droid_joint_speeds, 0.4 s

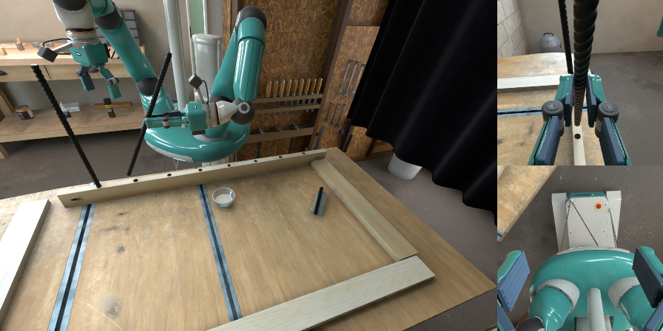R joints -42 35 62 -15 96 42, 437 38 254, 0 0 -100, 0 -100 0, 96. L joints 34 4 123 80 73 40, 465 246 238, 64 -77 -6, -77 -64 -4, 12. Torso joints 495. Camera 830 672 514, -72 -30 -62, -43 90 6

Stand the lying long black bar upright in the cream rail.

[0.00, 0.00, 0.00, 0.00, 0.00, 0.00, 0.00, 0.11, 0.07, 0.06, -0.03, 0.06, -0.14, 1.00, 0.000]
